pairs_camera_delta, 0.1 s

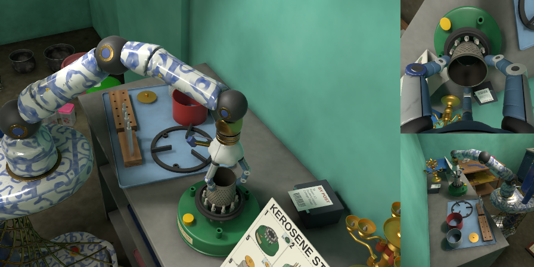R 60 121 1129, -5 74 67, 66 -48 58, 71, tips 0 -43 147, 38 22 147, -37 22 146. Base. Camera 1052, 4 -74 -68

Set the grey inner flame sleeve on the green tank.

position x=+0 y=+4 z=+3 grip=-15 thumb thumb_x=+0 thumb_y=+11 thumb_z=-2 index index_x=-14 index_y=-9 index_z=-3 middle middle_x=+14 middle_y=-9 middle_z=-3 | base forward=+0 left=+0 turn_left=+0.0
